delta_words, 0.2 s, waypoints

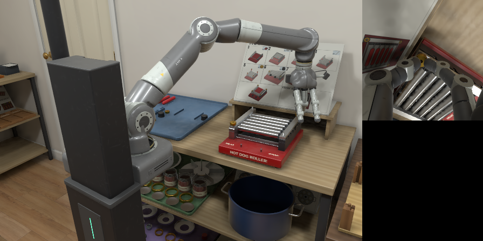R 468 485 1215, 3 100 5, -6 5 -100, 4, tips 0 -15 176, 30 125 157, 0 12 177, -30 125 157. Base. Camera 620, -2 39 92, 100 5 0

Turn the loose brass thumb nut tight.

R left 2 down 5 away 2 tipaway 1 cw 28 tipleft 2 open 1t500500500i500499501m500501501r500500500 B500500500
